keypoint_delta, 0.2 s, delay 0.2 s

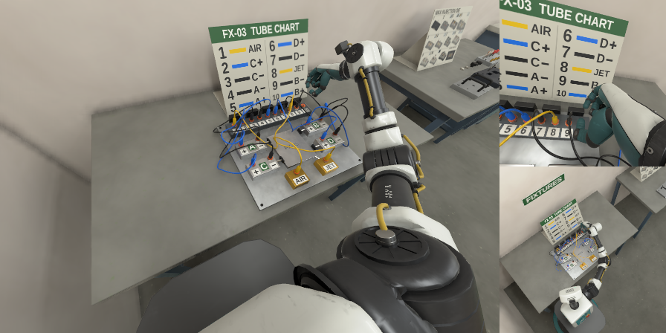R 257 371 607, -41 91 -5, -17 -2 99, 11, tips 17 28 107, 17 66 108, 6 43 74, -10 40 65, -21 40 58. Base. Head -27 48. Camera 487, 6 84 55, 100 -7 0

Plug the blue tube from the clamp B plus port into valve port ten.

R496475506525508495519508494t500499500i500499500m500500500r500500500l500499501 B500500500
